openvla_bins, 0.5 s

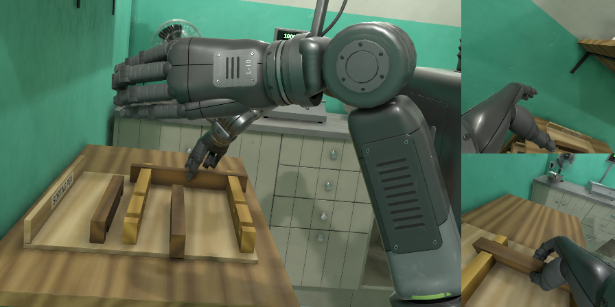R -105 50 1328, -48 86 18, -7 -24 97, 20, tips 15 28 124, 24 64 125, 7 64 125, -10 43 57, -20 38 54. L -60 -80 566, -44 9 89, 90 5 44, 96, tips 15 12 123, 21 -106 124, 4 -106 125, -13 -107 122, -28 -104 102. Base. Camera 406, 11 -97 -22

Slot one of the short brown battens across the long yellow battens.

128 130 128 128 128 128 60 126 106 135 129 139 131 129 140 132 128 128 128 128 128 128 128 128 128 128 128 128 255 128 128 128 128 128 128 128 128 128 128 128 128 128 128 128 128 128 128
